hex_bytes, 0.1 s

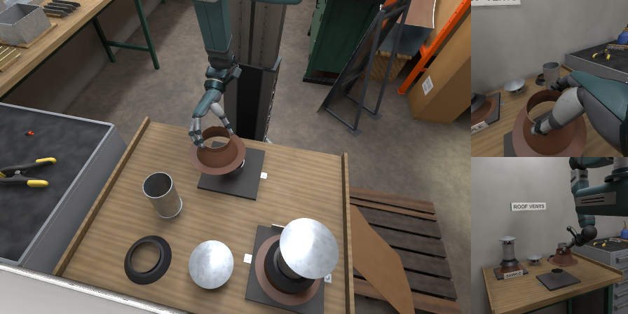R -51 554 450, 37 68 -63, -86 0 -51, 81, tips 15 0 125, 22 95 126, 4 97 125. Base. Camera 729, 1 82 57, 100 -1 0

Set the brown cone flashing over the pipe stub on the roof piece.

7AE7958C08378047CD4FB800800800800800800800800800800800800
